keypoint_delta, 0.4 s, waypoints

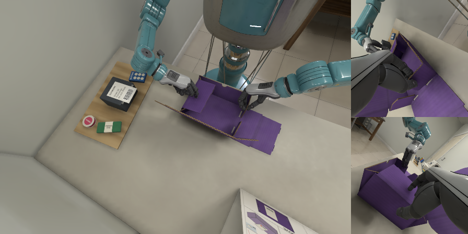R -5 571 324, 30 94 -15, 85 -33 -42, 33, tips 15 14 125, 15 80 125, 6 44 74. L 220 586 265, -17 94 -30, 87 0 -50, 0, tips 15 -40 124, 21 -52 125, 5 -52 125. Base. Camera 657, -10 93 37, 99 10 0

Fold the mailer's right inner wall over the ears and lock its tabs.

R500505500500500501493505504t500500500i500491500m500500500 L491514487501499499501500499t502481492i499510496m500508496 B500500500
